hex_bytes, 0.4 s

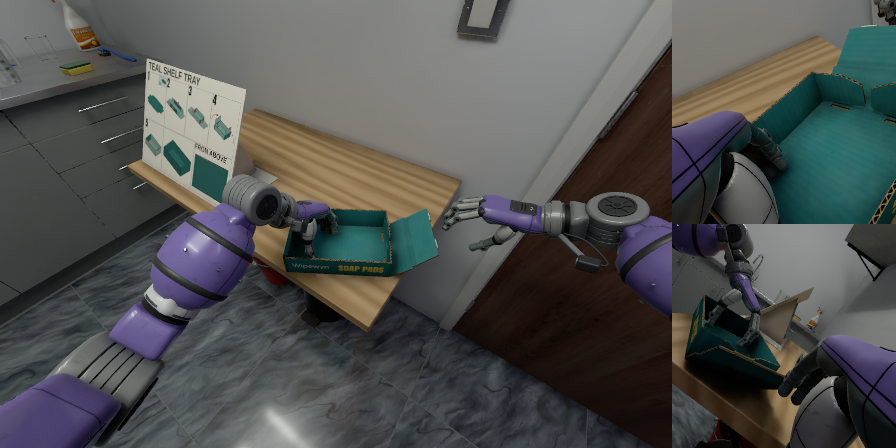R 265 415 370, -42 88 24, -77 -48 42, 58, tips 15 10 124, 21 83 126, 4 83 125, -13 84 121. L -30 458 386, 19 98 -7, -50 3 -87, 66, tips 15 -6 125, 21 -87 125, 4 -87 125, -12 -88 121. Base. Head 0 46. Camera 477, 0 72 70, 100 0 0

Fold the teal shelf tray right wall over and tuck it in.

8DB8ED9637618337D279B7FD82D8008007ED7FF8007DE7FA8017E980080080080080080080081780D7977FB80084F80080683F7F4800800800800800800800800
